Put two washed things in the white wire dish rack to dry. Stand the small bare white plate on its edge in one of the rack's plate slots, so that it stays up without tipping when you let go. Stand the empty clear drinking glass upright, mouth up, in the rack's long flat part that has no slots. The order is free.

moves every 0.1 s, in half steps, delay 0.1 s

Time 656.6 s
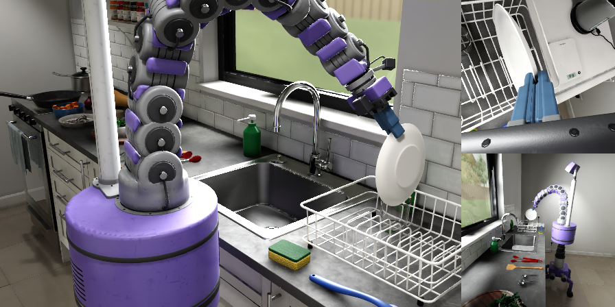C519 R593589529557580481541452422004e514504517

R501500492 B500500500
R501512492500500498500
R499526490500498496500
R499542488501498494500
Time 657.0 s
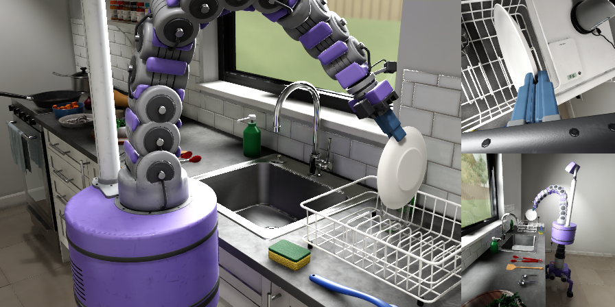C519 R594592528559579482541452422004e515505517

R498554484501500494500
R496552487500500496500
R497540492e519520528
R495534495e519520523
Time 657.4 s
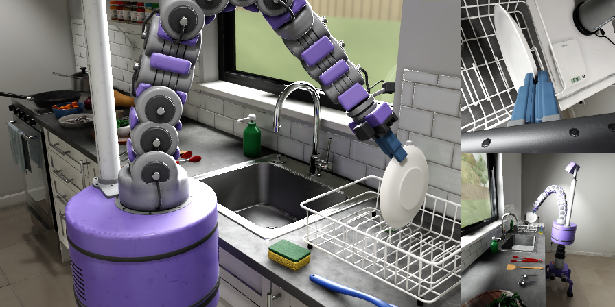C519 R595603525561577483540452422004e518508523

R494534497e519520523
R494534501
R494534499
R496532500
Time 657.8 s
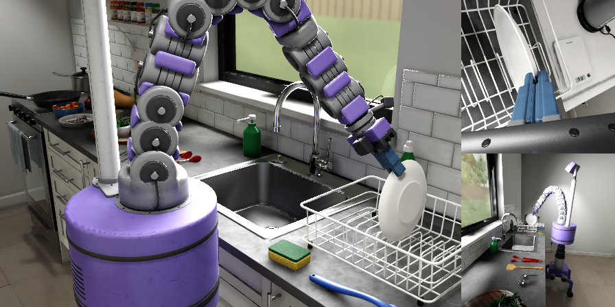C519 R594613525561578483540452422004e523514527

R498530502
R498530502500498498500
R498530500
R498530498
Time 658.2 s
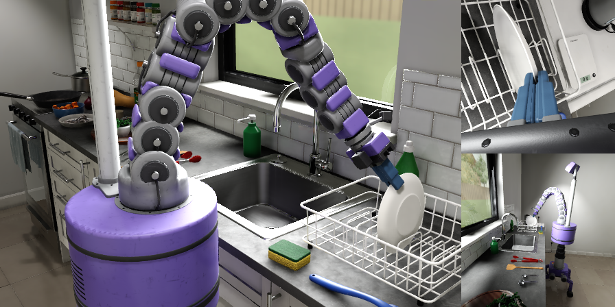C519 R594621525561577483540451422004e528520522

R498528500
R496522500
R496512498
R496504500
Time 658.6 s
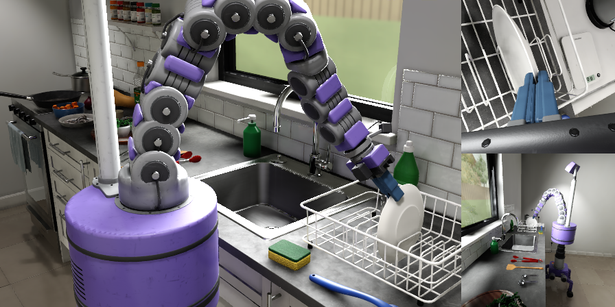C519 R595626524562577483540451423004e530524520

hold
hold
R498496500500500498500
hold
